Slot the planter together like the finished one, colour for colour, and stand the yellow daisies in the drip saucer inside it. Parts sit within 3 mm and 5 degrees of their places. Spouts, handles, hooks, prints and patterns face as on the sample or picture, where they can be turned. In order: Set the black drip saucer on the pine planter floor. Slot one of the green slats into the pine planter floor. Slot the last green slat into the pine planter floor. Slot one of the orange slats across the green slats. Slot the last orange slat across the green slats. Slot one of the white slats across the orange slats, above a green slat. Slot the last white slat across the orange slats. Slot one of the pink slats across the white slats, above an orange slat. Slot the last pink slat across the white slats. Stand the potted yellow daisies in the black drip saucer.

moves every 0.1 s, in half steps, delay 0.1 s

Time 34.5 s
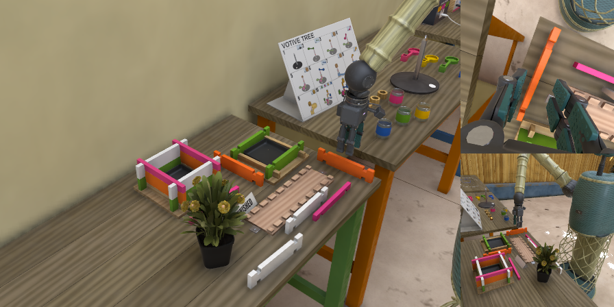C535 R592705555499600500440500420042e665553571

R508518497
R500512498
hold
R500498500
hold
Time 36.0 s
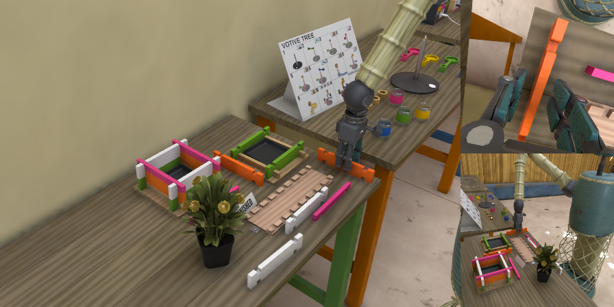C535 R592720555500600500435500424042e653559573

hold
R500498498500500500460
R500498498500500500460
R500498498500500500460
hold
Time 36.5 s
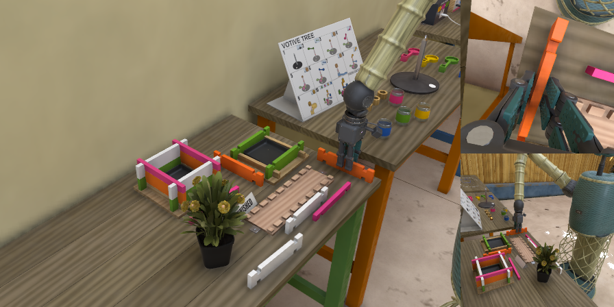C535 R592720555500600500435500424011e652560573

hold
hold
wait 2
R498482502
R495464507e532486498
R489450527e550490502
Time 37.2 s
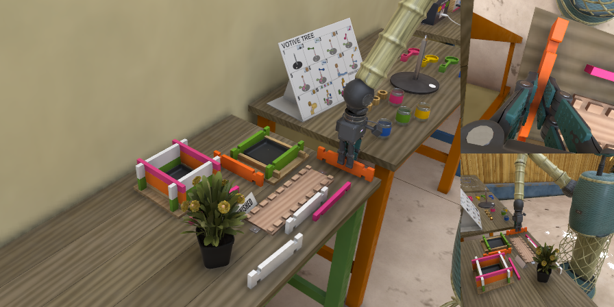C535 R592717556500600500435500424011e654559573

R478446552e556496506
R464452572e547512515
R448460583e526520517
R427468574e492522513
R411474556e461522508
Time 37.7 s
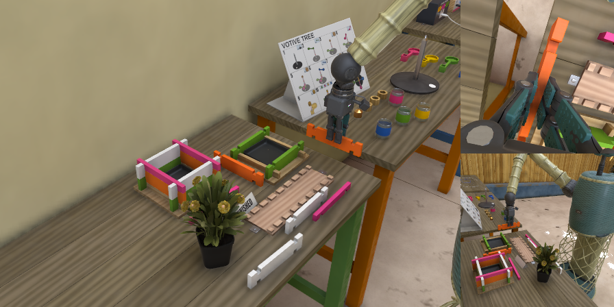C535 R582705573500600500435500424011e666560576

R397478539e436518501
R393482524e424518497
R394488516e422520495
R400494513e424522493
R416506509e432524492
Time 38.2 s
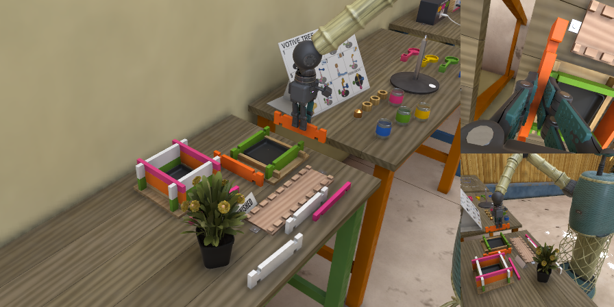C535 R555700582500600500435500424011e650565577

R437514505502498502500e446522494
R466518502
R488518501
hold
R500502498500500500500
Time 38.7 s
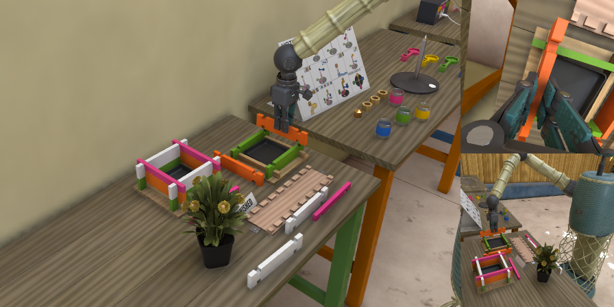C535 R543704583500600500436500423011e637571575

hold
R500500498
hold
R500504500
R498508502
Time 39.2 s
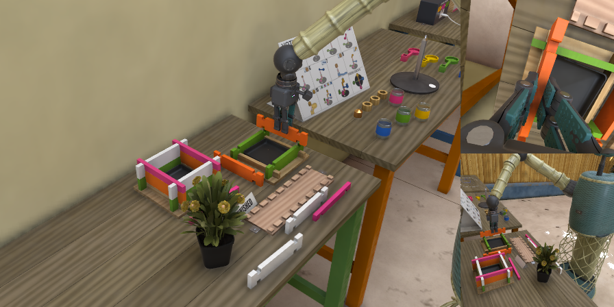C535 R543704583500600500436500423011e637571575

R496514500
R498518498
R500514498502502500500
R500510498
R500510500500500500500
